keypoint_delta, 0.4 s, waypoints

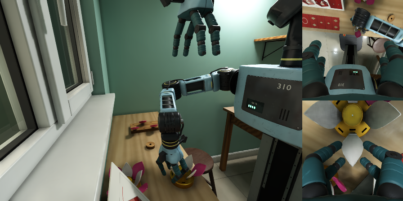R 68 422 423, 7 100 6, 68 0 -74, 37, tips 19 -27 132, 19 27 131, -19 23 130, -19 -23 131. L 110 -13 391, 0 100 0, -29 0 96, 112, tips 19 66 131, 19 -66 131, -19 -66 131, -19 66 131. Base. Camera 498, -1 30 95, 100 3 0

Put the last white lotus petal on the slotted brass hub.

R505507503509499491489500513t500503500i500496499m500500500r500500500 L500500500500500501500500501
